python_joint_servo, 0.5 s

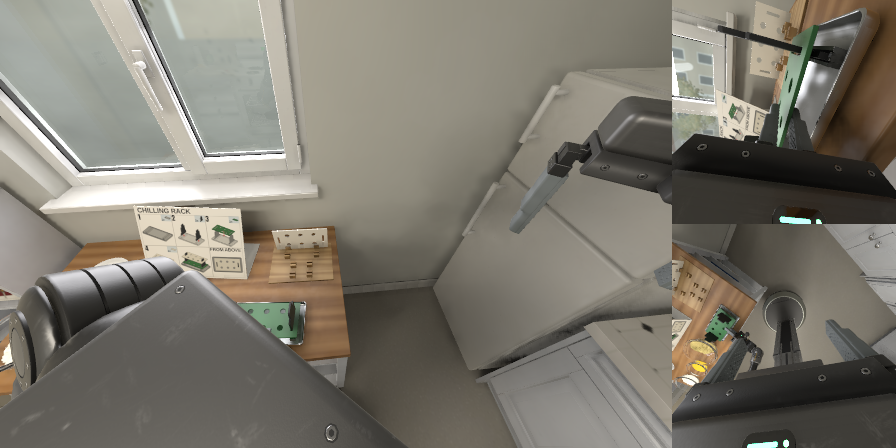R joints 161 10 -122 113 -44 58 -163, 377 -84 664, 0 0 -100, 0 -100 0, 110. L joints -36 6 -23 80 65 22 126, 202 376 52, 81 56 -15, -12 -9 -99, 15. Torso joints 920. Base. Head 34 46. Camera 117 46 838, 58 39 -72, 57 -83 0
right.servo_j([2.808, 0.181, -2.129, 1.965, -0.763, 1.010, -2.847])
right.gripper.move(0.110)
left.servo_j([-0.636, 0.098, -0.399, 1.396, 1.131, 0.387, 2.191])
left.gripper.move(0.015)
torso.move(0.920)
base.move(0.000, 0.000, 0.000)
head.move(0.601, 0.798)

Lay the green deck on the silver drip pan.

left.servo_j([-0.636, 0.086, -0.396, 1.372, 1.133, 0.403, 2.203])
left.gripper.move(0.022)
head.move(0.599, 0.796)
